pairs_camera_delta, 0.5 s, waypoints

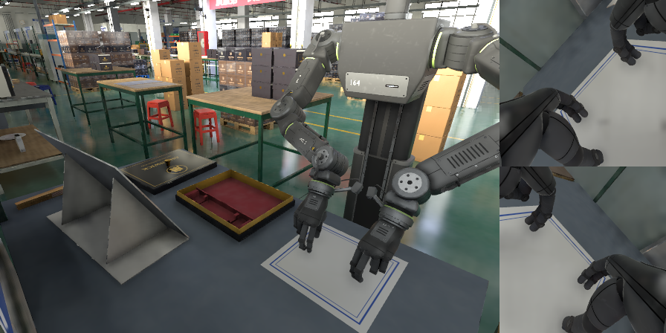R 155 185 685, 0 91 41, -59 33 -74, 48, tips 13 9 104, 20 70 105, 5 69 105, -8 34 56, -18 33 50. L 253 223 599, 0 91 41, 79 -25 56, 48, tips 13 -9 104, 20 -70 106, 5 -70 105, -8 -34 56, -18 -33 50. Base. Camera 478, 0 -91 -41

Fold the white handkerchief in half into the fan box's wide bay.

R: position x=+0 y=+17 z=+8 rotation rx=+0.0 ry=+0.0 rz=-0.1 grip=+1 thumb thumb_x=+0 thumb_y=-1 thumb_z=+0 index index_x=+0 index_y=+0 index_z=+0 middle middle_x=+0 middle_y=+1 middle_z=+0 ring ring_x=+1 ring_y=+0 ring_z=+0 little little_x=+0 little_y=+0 little_z=+0 | L: position x=+0 y=+18 z=+8 rotation rx=-0.4 ry=+0.1 rz=+0.0 grip=+1 thumb thumb_x=+0 thumb_y=+0 thumb_z=+0 index index_x=+1 index_y=-1 index_z=+0 middle middle_x=+0 middle_y=+0 middle_z=+0 ring ring_x=+0 ring_y=+0 ring_z=+0 little little_x=+0 little_y=+0 little_z=+0 | base forward=+0 left=+0 turn_left=+0.0
